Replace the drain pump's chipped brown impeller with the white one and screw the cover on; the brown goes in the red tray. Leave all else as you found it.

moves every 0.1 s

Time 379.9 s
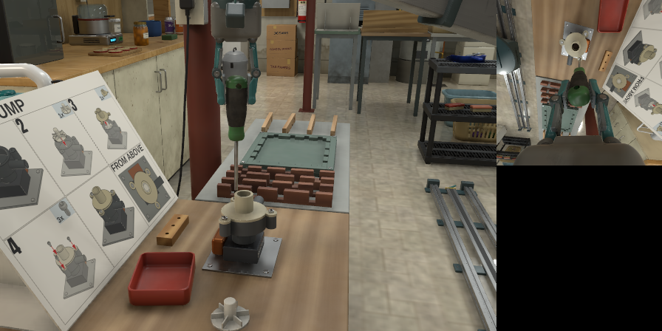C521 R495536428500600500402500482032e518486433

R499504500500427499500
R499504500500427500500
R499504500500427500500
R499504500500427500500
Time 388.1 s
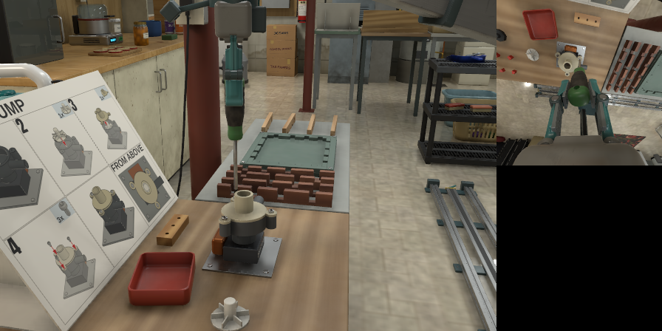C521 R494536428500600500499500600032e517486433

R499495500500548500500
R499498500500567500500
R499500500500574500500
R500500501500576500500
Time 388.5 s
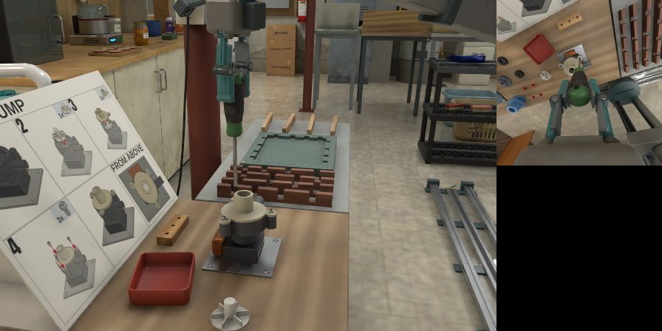C521 R494535428500600500559500581032e517485433

R500500501500577500500
R500500501500577500500
R500500501500577500500
R500499501500577500500
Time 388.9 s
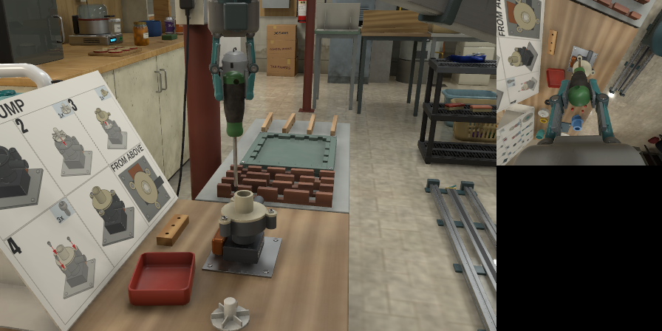C521 R494535428500600500600500505032e517485433

R500499501500577500500
R500499501500577500500
R501500500500577500500
R501500500500577500500
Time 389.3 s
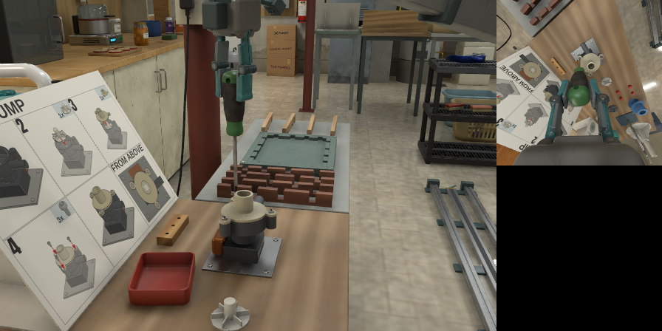C521 R494534428500600500566500425032e517484433

R501500500500576500500
R501500500500576500500
R501500500500577500500
R501500500500577500500
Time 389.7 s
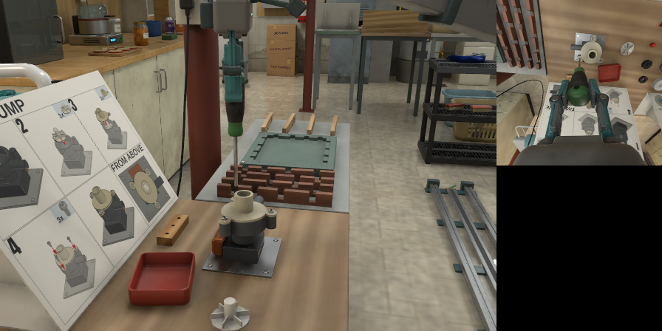C521 R494535428500600500484500401032e517485433

R501500500500577500500
R500500499500577500500
R500500499500577500500
R500500499500577500500
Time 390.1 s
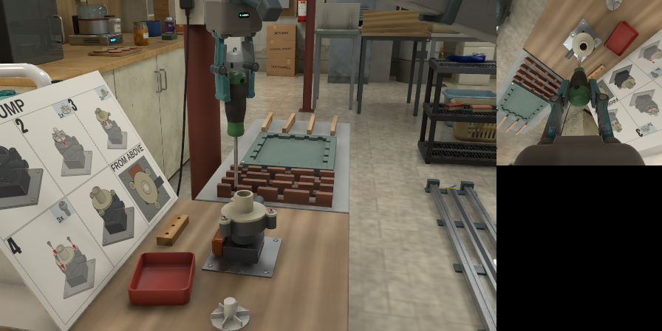C521 R494535428500600500413500451032e517485433

R500500499500573501500
R500503500500552501500
R500506500500524500500
R501506500500485500500
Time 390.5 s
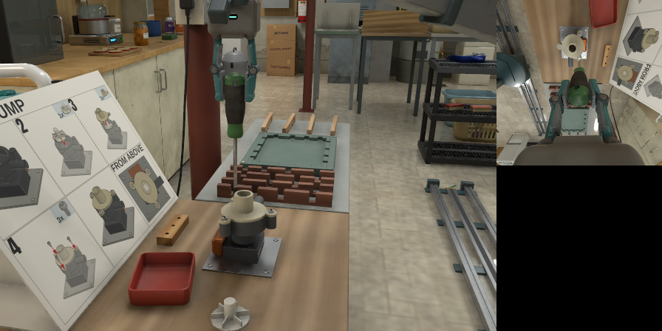C521 R494536428500600500401500514032e518485433

R500504501500454500500
R500502501500433500500
R499502501500425500500
R499502501500423500500
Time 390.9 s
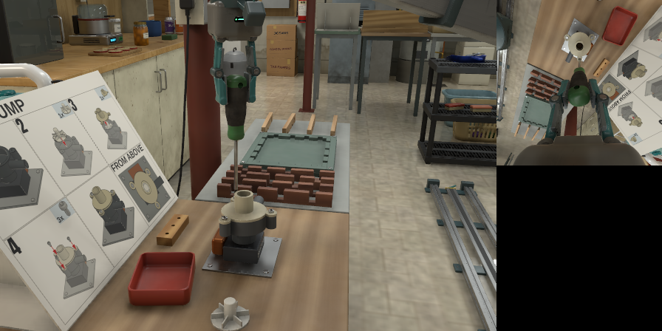C521 R494536428500600500411500454032e518486433

R499502500500423500500
R499502500500423500500
R499502500500422500500
R499502500500422500500
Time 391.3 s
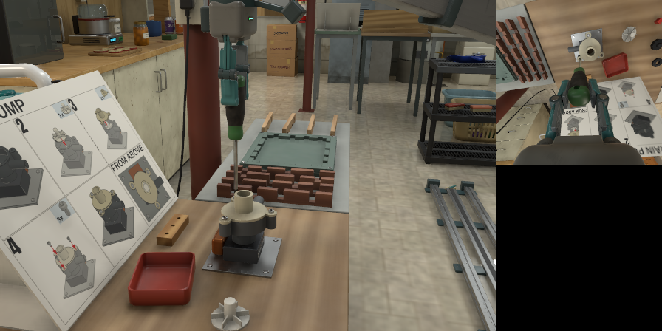C521 R494536428500600500479500402032e517486433

R499502500500422500500
R499502499500422500500
R499502499500422500500
R499502499500422500500
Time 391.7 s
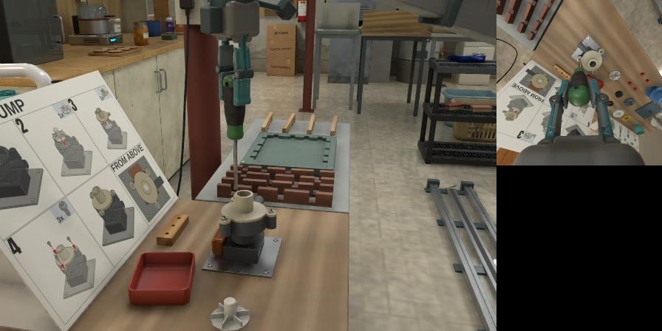C521 R494536428500600500564500423032e517486433

R499502499500422500500
R500502499499422500500
R500502499499422500500
R500502499500423500500
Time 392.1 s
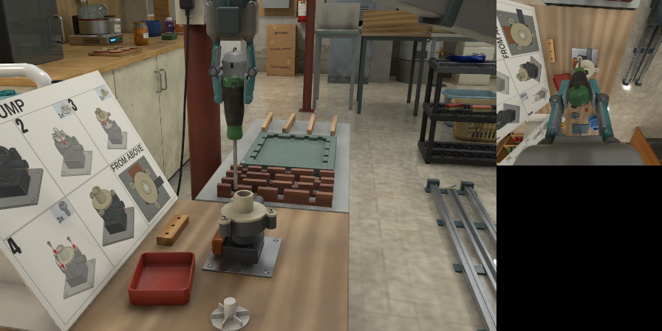C521 R494536428500600500600500501032e517486433

R500502498500423500500
R500502499500422500500
R500502499500422499500
R501502499500422499500
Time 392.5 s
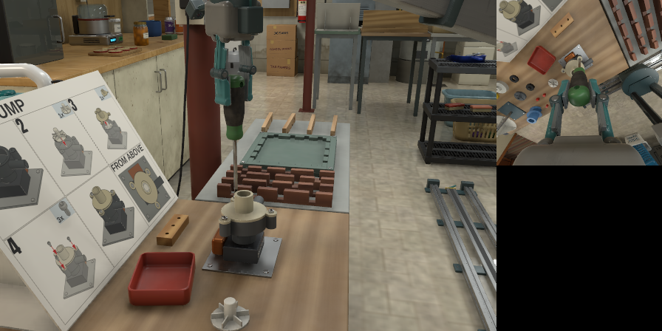C521 R494536428500600500562500579032e517486433

R501502500500426500500
R501502500500447500500
R500502500499471500500
R500502500
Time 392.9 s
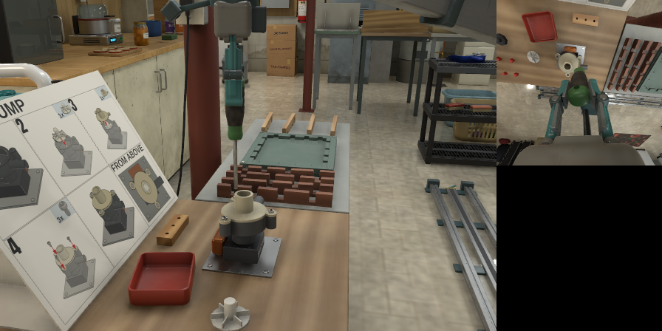C521 R494536428500600500500500600032e518486433

hold
hold
hold
R500498500
R499495500500504499500
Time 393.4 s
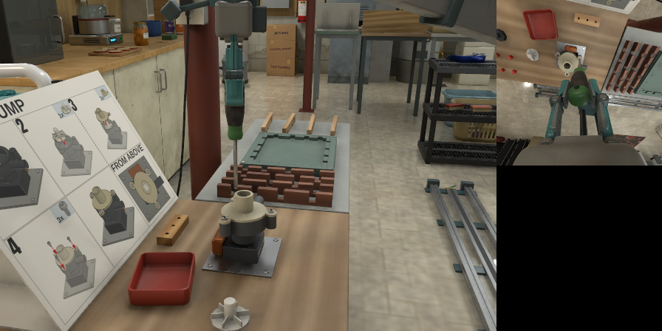C521 R494536428500600500498500600032e518486433

R499494500500524499500
R499495500500549500500
R499498500500567500500
R499500500500574500500
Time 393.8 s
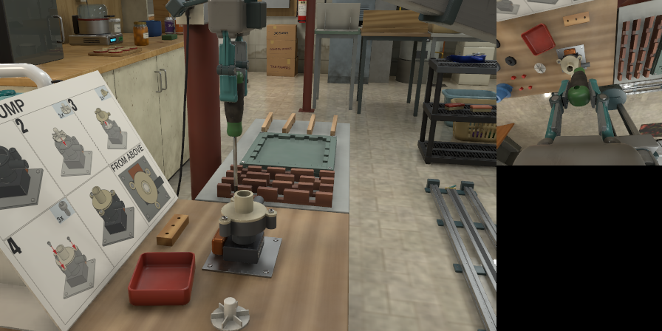C521 R494534428500600500540500591032e517484433

R500500501500576500500
R500500501500577500500
R500500501500577500500
R500499501500577500500
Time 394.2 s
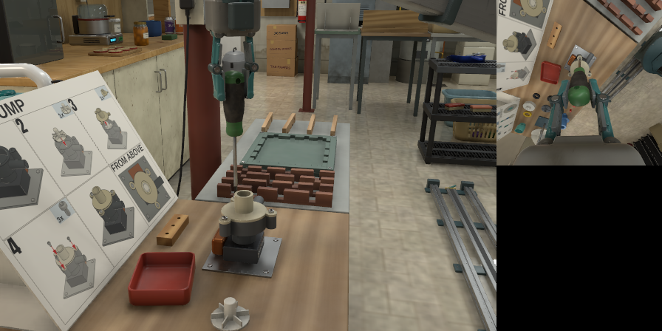C521 R493534428500600500596500527032e517484433

R500499501500576500500
R500499501500577500500
R500500500500577500500
R500500500500577500500
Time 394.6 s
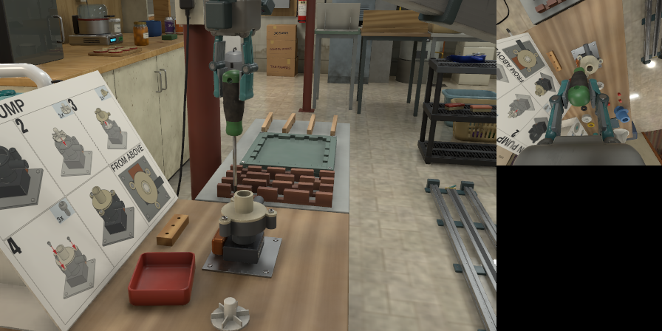C521 R493534428500600500581500442032e517484433

R501500500500577500500
R501500500500577500500
R501500500500577500500
R501500500500576500500
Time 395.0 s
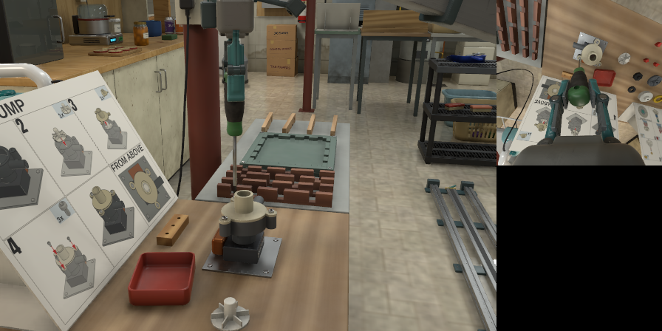C521 R494534428500600500505500400032e517484433

R501500500499576500500
R501500500499577500500
R501500500500577500500
R501499499500577500500
